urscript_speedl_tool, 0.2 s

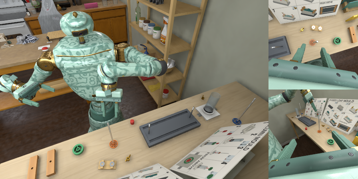R -482 510 512, 94 27 -22, -20 -11 -97, 110. L -128 526 403, -4 91 -40, -99 0 10, 46. Base. Camera 770, -2 68 73, 100 3 0

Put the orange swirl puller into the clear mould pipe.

speedl(in_tool([0.000, 0.000, 0.000, 0.00, 0.00, 0.00]), a=5) # right
rq_move(0) # right
speedl(in_tool([0.016, 0.045, 0.023, -0.04, 0.00, 0.08]), a=5) # left
rq_move(147) # left
set_base([0.000, 0.000, 0.00])
